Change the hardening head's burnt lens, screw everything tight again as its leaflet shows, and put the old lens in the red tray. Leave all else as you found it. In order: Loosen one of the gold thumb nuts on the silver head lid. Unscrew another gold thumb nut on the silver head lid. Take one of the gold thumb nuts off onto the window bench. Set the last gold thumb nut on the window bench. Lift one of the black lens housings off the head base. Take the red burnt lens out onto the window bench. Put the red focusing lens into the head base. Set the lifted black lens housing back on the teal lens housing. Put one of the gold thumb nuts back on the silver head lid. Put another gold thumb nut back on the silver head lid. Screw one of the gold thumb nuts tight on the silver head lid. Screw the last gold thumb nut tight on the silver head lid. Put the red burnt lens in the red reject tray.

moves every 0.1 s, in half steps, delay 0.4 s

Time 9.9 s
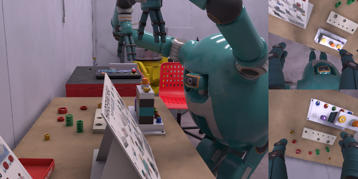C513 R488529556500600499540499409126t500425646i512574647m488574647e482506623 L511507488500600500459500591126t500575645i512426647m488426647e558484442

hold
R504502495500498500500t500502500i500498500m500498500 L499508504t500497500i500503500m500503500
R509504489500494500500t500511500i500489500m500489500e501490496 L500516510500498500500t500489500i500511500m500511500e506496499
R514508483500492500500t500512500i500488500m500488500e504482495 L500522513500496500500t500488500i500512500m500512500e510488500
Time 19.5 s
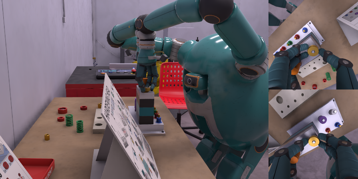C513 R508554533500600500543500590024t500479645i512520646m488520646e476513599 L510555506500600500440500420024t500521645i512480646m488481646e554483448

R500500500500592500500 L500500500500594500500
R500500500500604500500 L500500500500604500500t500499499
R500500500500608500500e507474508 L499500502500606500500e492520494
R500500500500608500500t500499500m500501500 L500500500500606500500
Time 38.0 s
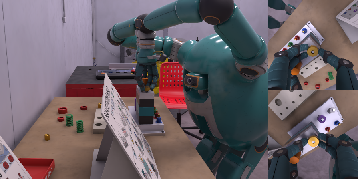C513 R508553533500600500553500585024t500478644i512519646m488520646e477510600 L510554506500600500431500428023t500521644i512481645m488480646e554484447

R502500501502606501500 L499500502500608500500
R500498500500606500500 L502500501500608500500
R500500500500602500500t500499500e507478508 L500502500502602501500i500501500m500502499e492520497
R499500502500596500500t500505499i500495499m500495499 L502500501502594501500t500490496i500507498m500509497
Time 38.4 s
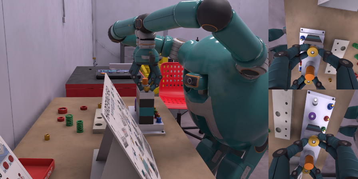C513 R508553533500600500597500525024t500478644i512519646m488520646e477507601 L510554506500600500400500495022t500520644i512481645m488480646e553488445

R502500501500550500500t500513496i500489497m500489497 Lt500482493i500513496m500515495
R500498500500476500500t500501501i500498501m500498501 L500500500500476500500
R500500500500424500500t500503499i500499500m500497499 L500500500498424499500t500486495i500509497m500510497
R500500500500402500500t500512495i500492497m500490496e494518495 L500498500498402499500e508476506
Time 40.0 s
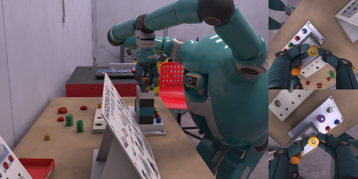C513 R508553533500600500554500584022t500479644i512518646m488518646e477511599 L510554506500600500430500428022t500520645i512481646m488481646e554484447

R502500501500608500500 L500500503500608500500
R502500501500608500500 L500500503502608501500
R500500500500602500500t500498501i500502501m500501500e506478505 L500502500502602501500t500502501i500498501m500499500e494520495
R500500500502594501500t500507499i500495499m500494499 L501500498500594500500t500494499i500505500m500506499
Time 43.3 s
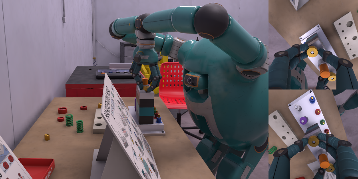C513 R508553533500600500590500456024t500479645i512519646m488520646e479501602 L510554506501600500421501561022t500520644i512480646m488480646e551494444

R500498500500394500500t500518493i500485495m500486495 L500500500500394500500
R500500500500392500500t500517493i500486495m500487495 L500500500500392500500t500486494i500511496m500512496
R500500500500392500500t500516493i500487495 L502500501500392500500t500484493i500512495m500513495e508476509
R502500501500394500500t500516494m500488496 L502500501500394500500t500483492i500513495m500514495
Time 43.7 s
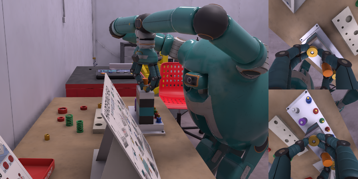C513 R508553533500600500592500461018t500482644i512517646m488517646e479502602 L510554506500600500417500556017t500517644i512483645m488482645e551493444

R502500501500396500500t500508497i500494498m500494498e497514495 L502500501500396500500t500491497i500507498m500507498
R502500501500404500500t500501500i500500501m500499500 L500500503500404500500t500500501i500500501m500499500
R500500503500450500500t500499500i500502500m500502500 L500500503500450500500t500502500i500498500m500498500
R499500502500522500500t500499500i500502500m500503500 L499502502501524498500i500498500m500498500e499500502
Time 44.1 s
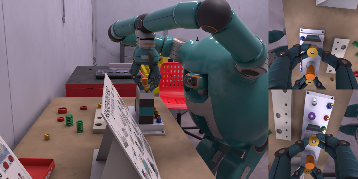C513 R508553533500600500592500540018t500482644i512516646m488517646e477507601 L510554506500600500402500479018t500518644i512483646m488482646e553488445

R499500502500576500500m500502500 L499502502501576498500
R499500502500600500500 L499500502500598500500
R500500500500606500500e505476509 L499500502500606503500
R500500500500608500500t500500499 L500500500502608501500
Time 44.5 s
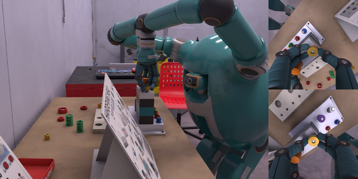C513 R508553533500600500551500586021t500480645i512518646m488518646e477510600 L510554505500600500433500426021t500520645i512481646m488481646e554485447

R500500500500608500500 L500500500500608500500
R502500501500608500500 L500500500500608500500e490522497
R502500501500604500500t500501500i500498500m500498500 L500500500500604500500t500502501i500499501m500499501
R500500500500594500500t500510497i500492497m500491497e508476506 L502500501502594501500t500493498i500506499m500505499
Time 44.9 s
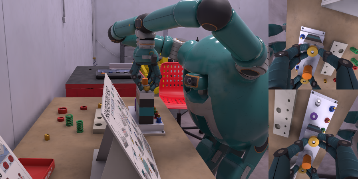C513 R508553533500600500594500535024t500479645i512519646m488520646e478506601 L510554506500600500401500484023t500520644i512480646m488480646e553489445

R500500500500550500500t500518493i500485495m500485495 Lt500484494i500513496m500512496
R500500500500476500500t500520492i500484494m500484494 L500500500500478500500t500478491i500517494m500517494
R500498500500424500500t500520492i500484494m500484494 L500500500498424499500t500480491
R500498500500402500500 L500500500498400499500t500480491i500515494m500516494e511472506
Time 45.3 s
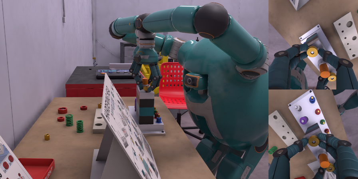C513 R508553533500600500590500456024t500479644i512519646m488520646e479502602 L510554506501600500421501561023t500520645i512480646m488480646e551494444

R500498500500394500500e494520495 L500498500500394500500t500481492m500516495
R500498500500392500500t500519492 L502498501500392500500t500482492i500515495m500515495
R500500500500392500500 L502500501500392500500
R500498500500392500500t500518493i500486495m500486495e495520493 L502500501498392499500t500482493i500514495m500514495
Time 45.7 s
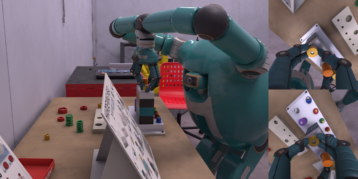C513 R508553533500600500592500461018t500482644i512516645m488517646e479502602 L510554506501600500418500557017t500517644i512483646m488482645e551494444

R502498501500396500500t500509497i500493498m500493498 L500500503498396499500t500491497i500507498m500507498
R502500501500404500500t500500499i500499500m500499500 L500500503500404500500t500499500i500500499m500501500
R500500500501430498500t500499500i500501500m500501500e497510498 L500500503500430500500t500501500i500498500m500498500
R500500500501466498500t500499500i500502500m500502500 L499500502500468500500t500501500m500498500
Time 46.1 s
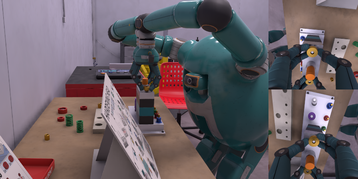C513 R508553533500600500592500540018t500482644i512516646m488517646e477507601 L510554505500600500402500479017t500517644i512483646m488482646e553488445

L499500502500492500500t500500499i500499500
hold
hold
R500500503499542502500t500501499 L500500500500538500500
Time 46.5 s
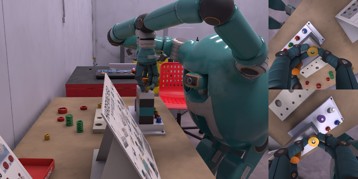C513 R508553533500600500546500589021t500480644i512517646m488518646e477510599 L510554505500600500438500422021t500520645i512481646m488482646e554484447

R500500503499584502500t500498501i500499501m500498501 L500500500500576500500
R499500502500600500500t500507499i500495499m500495499 L500500500500588500500e496514492
R500500500500586500500t500516495i500488496m500488496 L500500500500588500500
R500500500500516500500t500523490i500483493m500483493 L502500501500586500500
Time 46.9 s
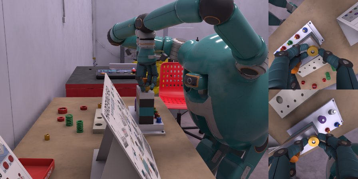C513 R508553533500600501543499590023t500479645i512518646m488519646e477510599 L510554506500600500440500420023t500520644i512480646m488480646e554484447

R500500500501440498500t500515494i500489496m500488496e498508496 L500502500502586501500t500503502i500503501m500502501
R500498500501406498500t500504498i500497499m500497499 L499500502502588501500t500495499i500505499m500505499
R500498500500414500500t500498501i500502501m500502501 L500500500500576500500t500486495i500511496m500511496
R500500500500476500500t500497500i500503500m500503500 L500500500500512500500t500478490i500516493m500516493e500496503
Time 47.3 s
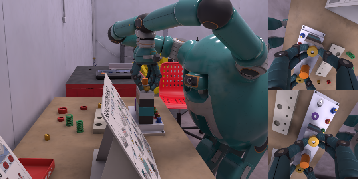C513 R508553533500600500589500546020t500481645i512516646m488518646e477507601 L510554506500600500405500469023t500520644i512480646m488480646e553487446

R500500500500544500500i500503500m500503500 L500500500500446500500t500481492i500515494m500514494
R502500501499582502500e505476509 L500498500500418500500t500481492i500516494m500516494
R502500501499592502500t500499500 L500498500500414500500
R500500500500596500500i500501500m500501500 L500498500498412499500
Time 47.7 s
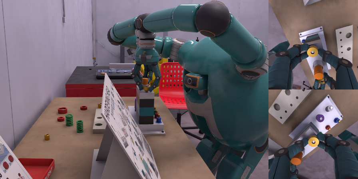C513 R508553533500600501552500585021t500480645i512517646m488518646e477510599 L510554506500600500405500531019t500519644i512482646m488483646e551492444

R499500502500596500500i500502500 L500498500498412499500t500486494i500512496m500512496
R499500502500596500500m500501500 L500498500500412500500t500495498i500504499m500504499
R500498500500596500500t500502501i500496501m500497501e508476506 L502498501500422500500t500501500i500499500m500499500e508478509
R500500500500590500500t500503500i500496500m500496500 L500500503500482500500t500502500i500498500m500498500
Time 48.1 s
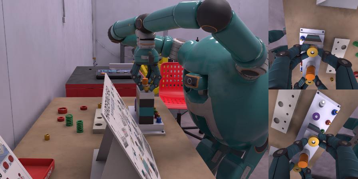C513 R508553533500600500587500550025t500478645i512519646m488521646e477507601 L510554506500600500402500480017t500518644i512483645m488483645e553489445

R502500501500578500500t500504500i500496500m500495500 L499500502500548500500
R500500500500546500500t500503499i500497499m500497499 L499500502500582500500
R500496500500510500500t500511496i500491497m500491497 L499500502500592500500e492518494
R500496500500470500500t500519492i500485494m500485494 L500500500500596500500t500499500
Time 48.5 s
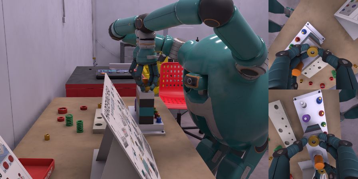C513 R508553533500600500598500480026t500478645i512520646m488521646e478503602 L510554505500600500433500426020t500519644i512482646m488482646e554485447

R500498500500440500500t500521491i500484494m500484494 L500500500502596501500
R500498500500428500500i500484493m500484494e497508498 L500500500502596501500
R500496500500426500500t500519492i500484494m500485494 L500500500500594500500t500499501i500499500m500498501e495516493
R500496500500424500500t500518493i500485495m500486495 L500500500500590500500t500498501
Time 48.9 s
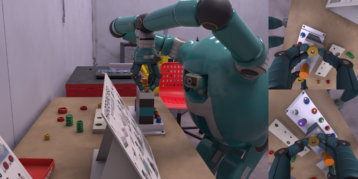C513 R508553533500600500584500446020t500480645i512517647m488518646e479501602 L510554506500600500405500468023t500521644i512480646m488481646e553488446

R500498500500424500500t500517493i500486495m500487495 L500500500500578500500t500499500i500502500m500502500
R500498500500426500500t500516493i500487495 L500500500500546500500t500489496i500510498m500510497
R500498500500426500500t500515494m500488496 L502498501500510500500t500481492i500516495m500517494
R500498500500426500500i500488495m500489496 L502498501500470500500
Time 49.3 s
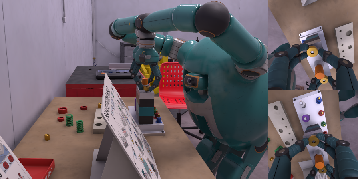C513 R508553533500600500600500494018t500482645i512516646m488517646e478503602 L510554506500600500408500539023t500520645i512480646m488480646e551492444

R500498500500426500500t500514494e498510496 L500498500500440500500t500481491i500514495m500516494e509478505
R502500501500426500500t500514495i500489496 L500498500500428500500t500481491
R502498501500430500500 L502496501500426500500t500484493i500512496m500514495
R500500500501456498500 L502498501500424500500t500482492i500513495m500515494
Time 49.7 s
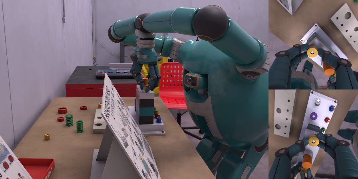C513 R508553533500600500587500549018t500482645i512516646m488517646e477507600 L510554506501600500428500569018t500518645i512483646m488482646e550495444

L502498501500426500500t500481491i500514494m500516494
Rt500513495m500490497 L500498503500426500500
L500498503500426500500
Ri500490497 L500498503500426500500
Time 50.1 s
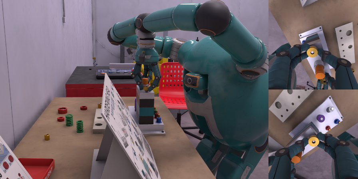C513 R508552533500600500548500588018t500481645i512516646m488517646e477510599 L510554506500600500403500526017t500517644i512483646m488482646e552491444

L500498503500426500500e508478509
L500498503500426500500
L500498503500430500500
Rt500512496i500491497m500491497 L500498503500456500500
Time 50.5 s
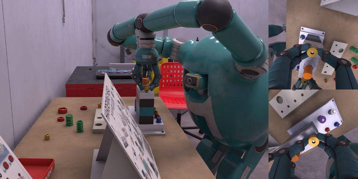C513 R508552533500600501543499590018t500481645i512516646m488517646e477511599 L510554505500600500405500469017t500517644i512483645m488482646e553488445

Rt500511496
Rm500492497
hold
R499498502 L498498503
